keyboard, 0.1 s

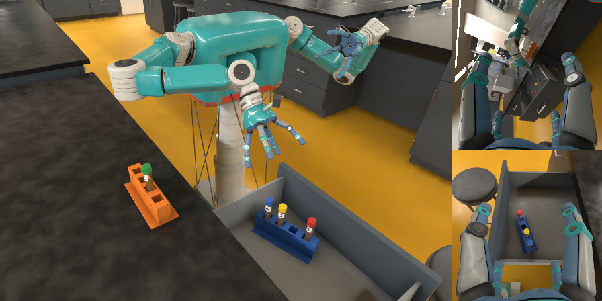R 124 427 600, 40 71 -58, -87 49 0, 126, tips 0 -73 123, 73 0 123, 0 73 123, -73 0 123. L 358 290 958, -78 21 -59, -51 32 80, 126, tips 0 73 123, 73 0 123, 0 -73 123, -73 0 123. Camera 1440, 0 57 82, 100 0 0

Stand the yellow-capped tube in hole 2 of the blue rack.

R> a7 f1 w10
